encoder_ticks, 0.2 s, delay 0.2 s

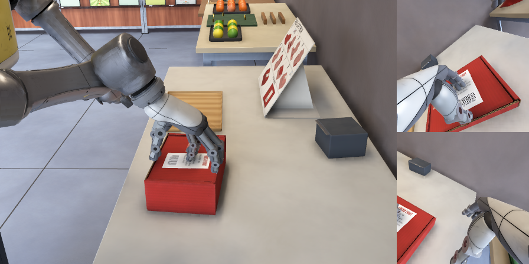R joints 54 70 -72 130 38 -67 91, 576 -232 206, -6 15 -99, 99 -10 -7, 104, tips 9 -10 133, 25 109 136, 6 113 135, -11 113 132. L joints 34 12 -59 110 6 -103 70, 528 -28 104, -9 1 -100, -100 0 9, 62, tips 12 -13 134, 25 -91 135, 7 -91 135, -11 -88 131. Torso joints 809. Base. Camera 653 -1010 627, -6 90 -43, 100 5 -3
2659,2848,1234,3533,2482,1282,3085,104,9,-10,133,25,109,136,6,113,135,-11,113,132,2432,2189,1380,3302,2112,879,2839,62,12,-13,134,25,-91,135,7,-91,135,-11,-88,131,809,0,0,2048

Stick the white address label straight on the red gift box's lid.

2660,2848,1234,3531,2484,1282,3084,103,9,-11,133,25,113,135,7,113,136,-11,113,132,2427,2187,1377,3301,2112,876,2841,81,11,-6,134,25,-107,134,7,-101,135,-11,-95,132,809,0,0,2048
